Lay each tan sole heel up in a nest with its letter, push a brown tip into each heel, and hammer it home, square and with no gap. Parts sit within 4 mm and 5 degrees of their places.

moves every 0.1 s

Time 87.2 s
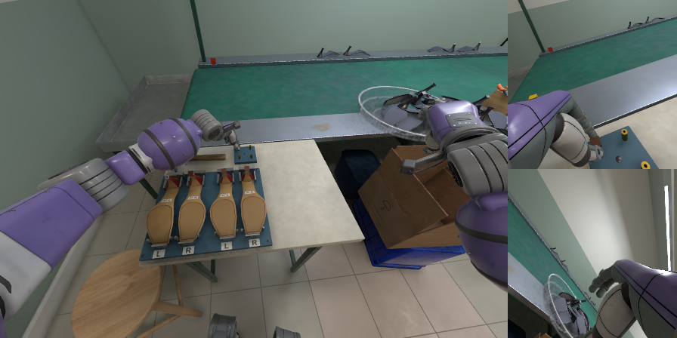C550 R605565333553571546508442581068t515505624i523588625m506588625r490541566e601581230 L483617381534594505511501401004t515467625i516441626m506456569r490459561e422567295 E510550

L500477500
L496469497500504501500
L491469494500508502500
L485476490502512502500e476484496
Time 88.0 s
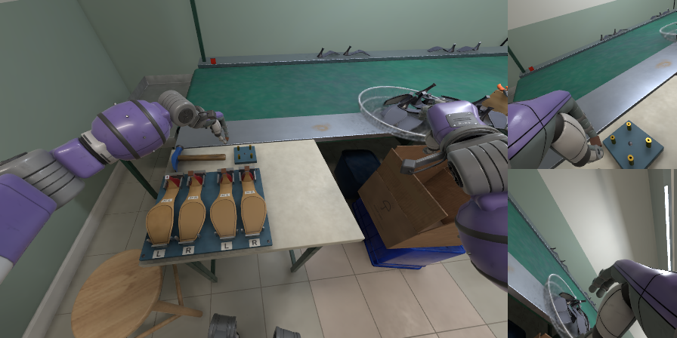C550 R605565333553571547507442581068t515505624i523588625m506588625r490541566e601581230 L472602374529596499480505402004t515467625i516440626m506456569r490459561e407558291 E510550

L479498485502518503500
L478499484502518503500
L478498484502519503500
L479498485502519503500
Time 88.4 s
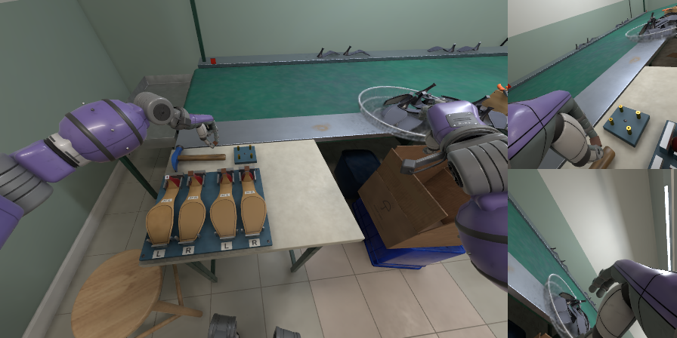C550 R605565333553571547507442581068t515505624i523588625m506588625r490541566e601581230 L463601367524597495455507411004t515467625i516440626m506456569r490459561e399555286 E510550

L479499485502518503500
L479499485502518503500
L479498484502518503500
L479498484502518503500
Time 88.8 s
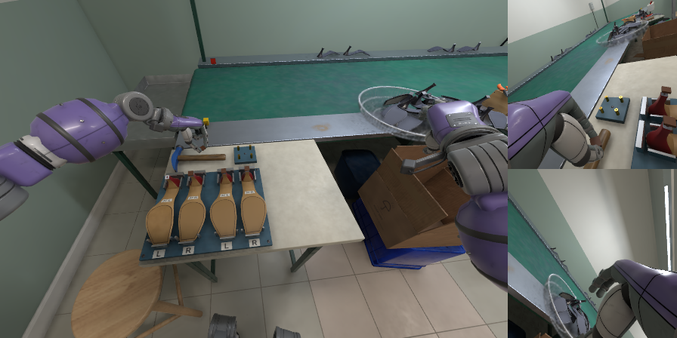C550 R605565333553571547507442581068t515505624i523588625m506588625r490541566e601581229 L453600360518598493432507427004t515467625i516440626m506456569r490459561e394553281 E510550

L479498485503518503500
L479498485503518503500
L479498484502519503500
L479498485502518504500
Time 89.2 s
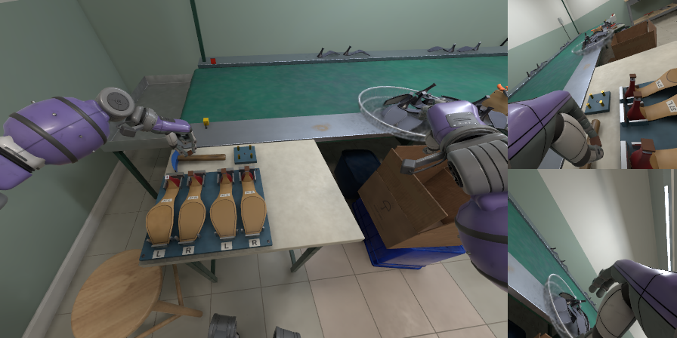C550 R605565333553571547508442581068t515505624i523588625m506588625r490541566e601581230 L444600353512599493415506448004t515467625i516440626m506456569r490459561e390551278 E510550

L479499484502518504500
L480499484502518503500e494492496
L479499484502518503500
L479499482502518504500
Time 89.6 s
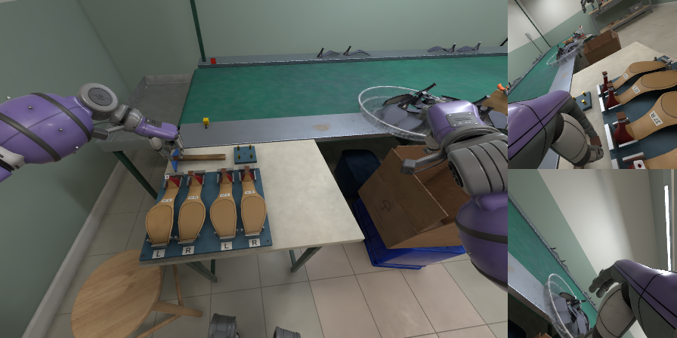C550 R604564333553571546508442581068t515505624i523588625m506588625r490541566e601581230 L435599347505600495404503473004t515467625i516440626m506456569r490459561e387548276 E510550

L481501480502517503500
L488504478501511502500
L496506479500505501500
L500505487
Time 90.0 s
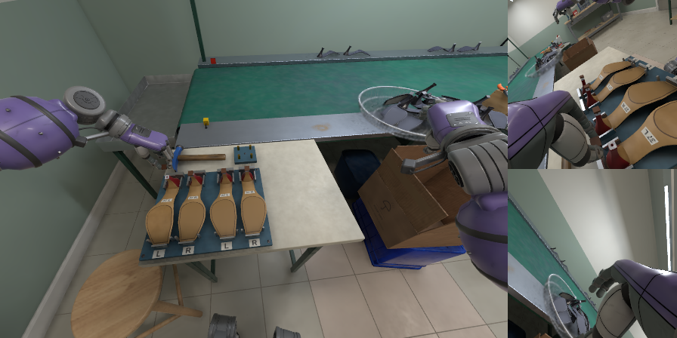C550 R605564333553571547507442581068t515505624i523588625m506588625r490541566e601581230 L429600338501600496401500489004t515467625i516440626m506456569r490459561e384546271 E510550

L500502496
Lt502493498i501506499m500500499
hold
L501500499
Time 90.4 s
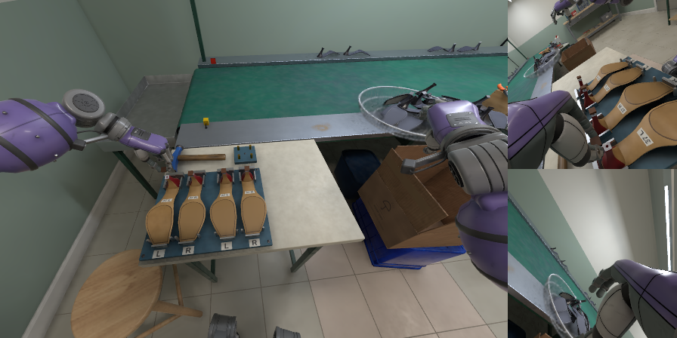C550 R605564333553571546508442581068t515505624i523588625m506588625r490541566e601581230 L429601337501600496401500490004t516467625i516440626m506456569r490459561e383546270 E510550

L501501496500498500500
L500503493500497500500
L500504492
L501504493500499499500
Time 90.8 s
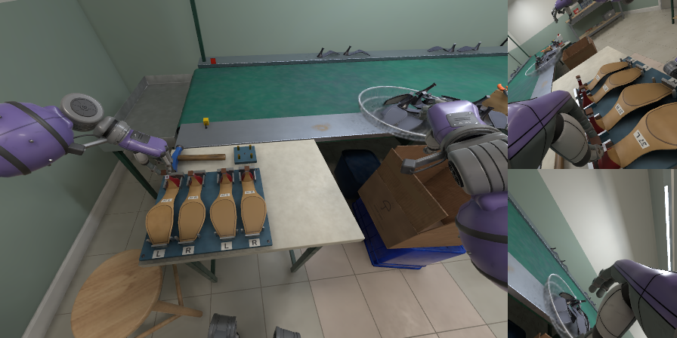C550 R605564333553571547508442581068t515505624i523588625m506588625r490541566e601581230 L429602334501600496401500487004t516467625i516440626m506456568r490459561e382544268 E510550

L501504496
L500503499
L499503501
L500504501
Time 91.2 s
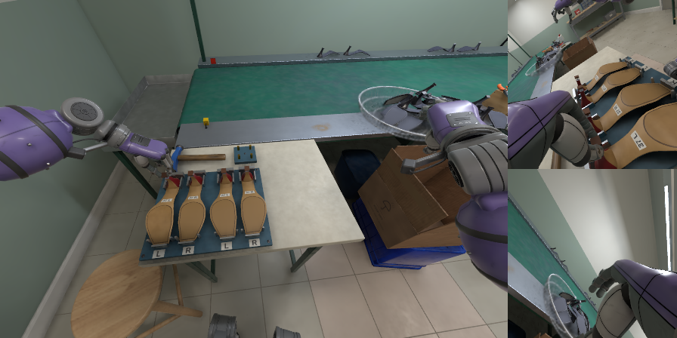C550 R605564333553571546508442581068t515505624i523588625m506588625r490541566e601581230 L429603333502600496401501486004t516467625i516440626m506456568r490459561e381544267 E510550

L500504501t500494499i501507498
L500503501
L500503501
L500504501
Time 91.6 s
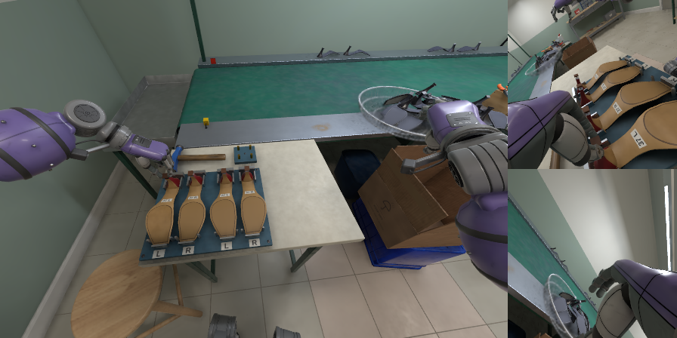C550 R604564333553571546508442581068t515505624i523588625m506588625r490541566e601581230 L429605334502600496401501486004t516467625i516440626m506456568r490459561e382545267 E510550

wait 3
Lt500497499i501503499
Lt499500500i500501500
Lt500501500i500499500
Lt500502500i499498500
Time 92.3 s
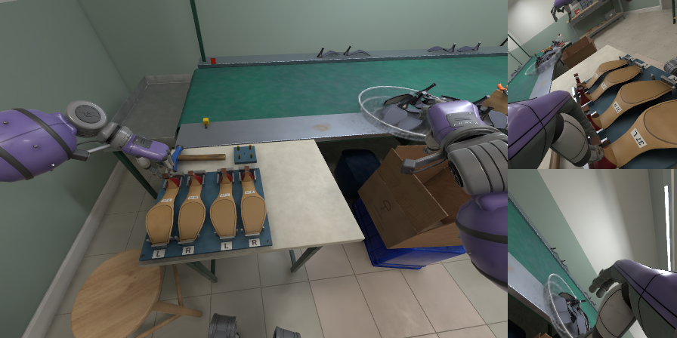C550 R604564333553571546508442581068t515505624i523588625m506588625r490541566e601581230 L429605334502600496401501486006t515468625i516440626m506456568r490459561e382546267 E510550

Lt500502500i499498500
Lt500503500i499497500
Lt500507499i500492499m500500502r500501502
Lr500501504
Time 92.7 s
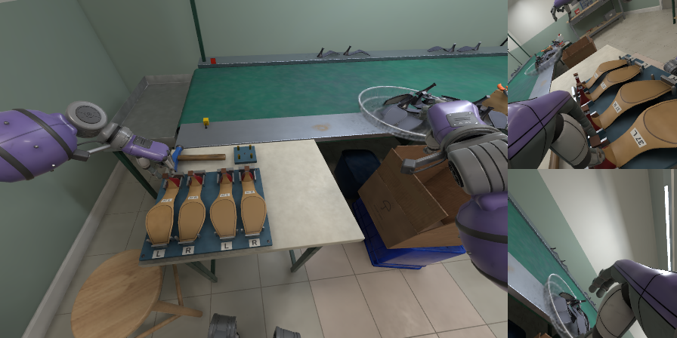C550 R604564333553571546508442581068t515505624i523588625m506588625r490541566e601581230 L429605334502600496401501486013t515473625i515434626m506456569r490459562e382546267 E510550

Lt500504499m500500502r500501504
Lt500501500m500500502r500500503
Lm500500502
Lm500500502r500500501
L500498500m500500502
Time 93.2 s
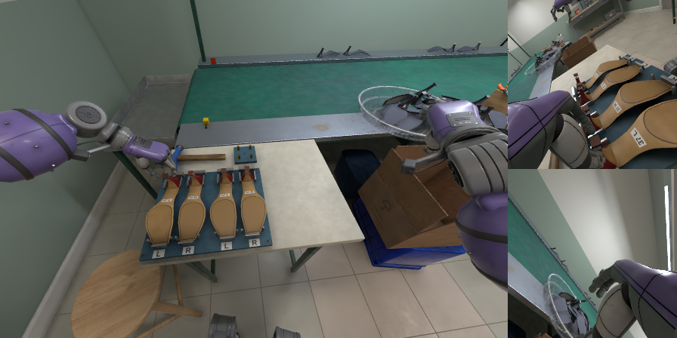C550 R605564333553571546508442581068t515505624i523588625m506588625r490541566e601581230 L429605334502600496401501486017t515476624i515430625m506456572r490460566e382546267 E510550

L499493500m500500502
L495490498i500501500
L490490495
L487493494
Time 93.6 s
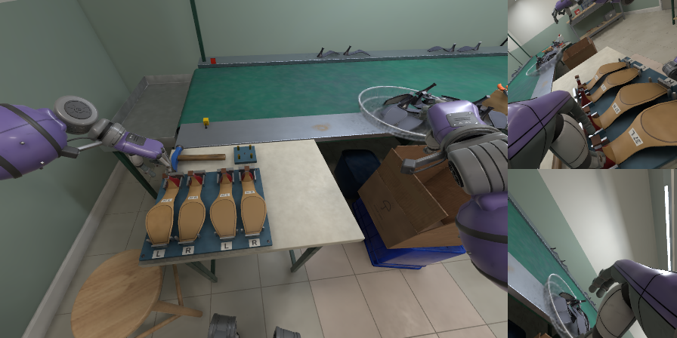C550 R604564333553571547508442581068t515505624i523588625m506588625r490541566e601581230 L426601333501600496401501486017t515476624i515431625m506456574r490460566e381543266 E510550

L489497496
L493502499
L496504501
L499506502
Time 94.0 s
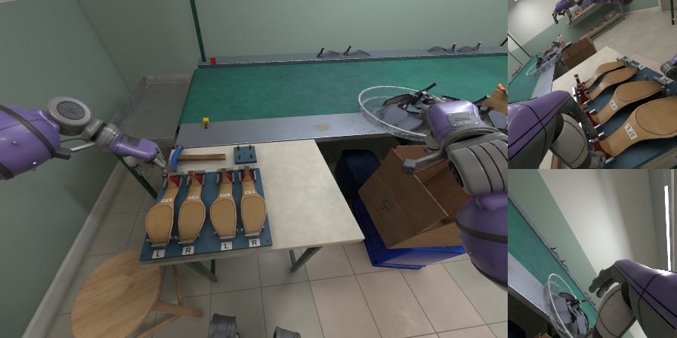C550 R605564333553571546508442581068t515505624i523588625m506588625r490541566e601581230 L424602332502600496401501486017t515476624i516431625m506456574r490460566e380542265 E510550

L499506502
L499507502500500501500i499500500
hold
Li499499501
hold
L498506501i499498501
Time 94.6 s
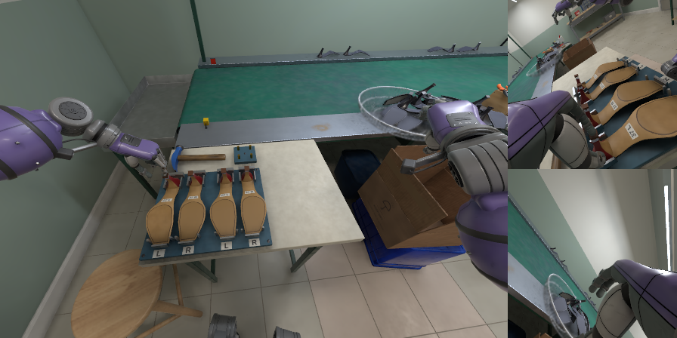C550 R604564333553571547508442581068t515505624i523588625m506588625r490541566e601581230 L424602333502600497401502487016t515476624i516433625m506456574r490460566e380543265 E510550

L498502501i498498501
L498495501
L499485501
L500474500i500500499
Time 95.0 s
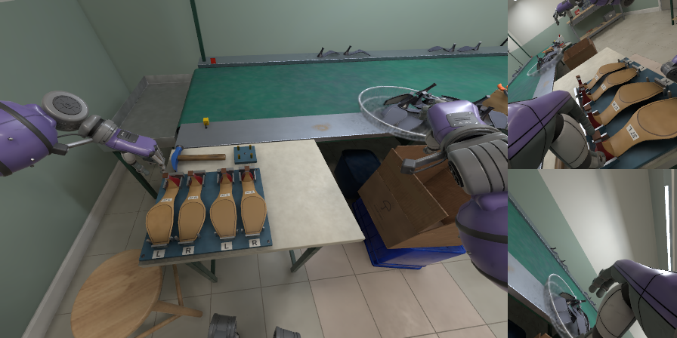C550 R605564333553571546508442581068t515505624i523588625m506588625r490541566e601581229 L423598333501600496401501487018t515476624i514430626m506456574r490460566e380542265 E510550

L500473500i501501499
L500479500
L500488500
hold
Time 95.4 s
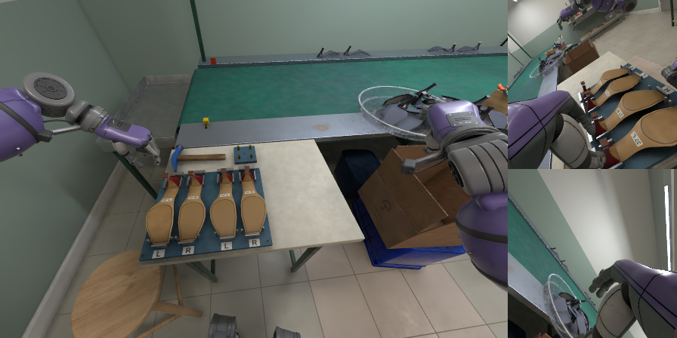C550 R605564333553571546508442581068t515505624i523588625m506588625r490541566e601581230 L423590333501600496401501486017t515476624i515431625m506456574r490460566e379540264 E510550

hold
L500500500
hold
Lt500501500i500498500m500500501
Lt500508501i500489502m499499509
Lt500521502i502480502m498486535
Lt500528500i505470499m497457547
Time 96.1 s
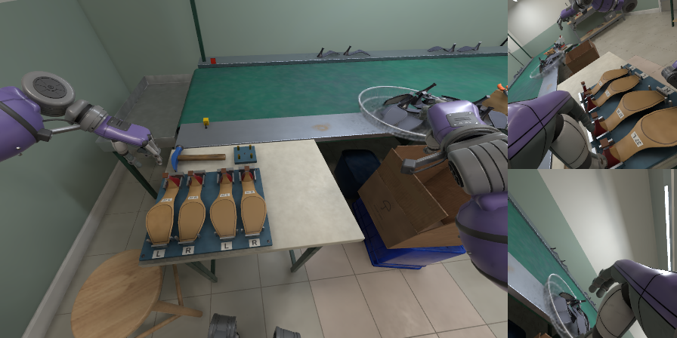C550 R605564333553571546508442581068t515505624i523588625m506588625r490541566e601581230 L423590333501600496401501486031t515484626i516420627m506456587r490460566e379540264 E510550

Lt500528497i507475497m499443539
Li506483497m502457517
Lm503477502
Lm502489499
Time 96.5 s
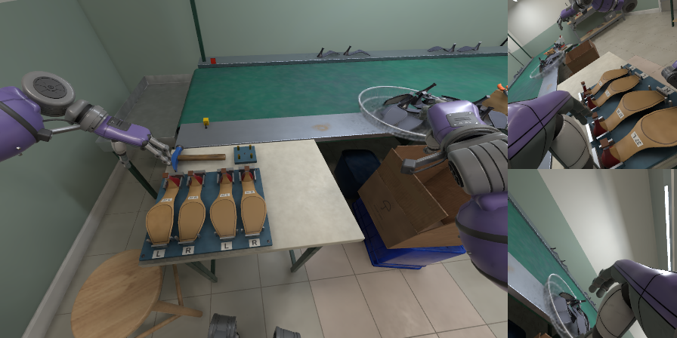C550 R605564333553571546508442581068t515505624i523588625m506588625r490541566e601581230 L423590333501600496401501486096t515511623i523394624m506401626r490460566e379540264 E510550

Li501500500
Lt500501500
hold
L501501503500497500500t500489501i500506501m500507500
